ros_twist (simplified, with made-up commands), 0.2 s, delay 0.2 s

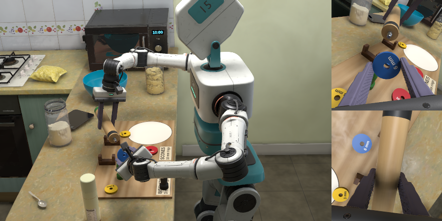R 515 -29 154, 19 6 -98, 95 24 20, 43. L 444 180 136, 22 -91 -35, -79 -38 49, 55. Base. Camera 413 1594 1074, -8 -88 -47, -99 11 -4

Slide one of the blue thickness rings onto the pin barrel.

right_twist: {linear: {x: 0.000, y: 0.000, z: 0.000}, angular: {x: 0.00, y: 0.00, z: 0.00}}
right_gripper: {position: 0.033}
left_twist: {linear: {x: 0.040, y: -0.051, z: 0.043}, angular: {x: -0.74, y: 0.52, z: 0.09}}
left_gripper: {position: 0.045}
cmd_vel: {linear: {x: 0.000, y: 0.000}, angular: {z: 0.00}}
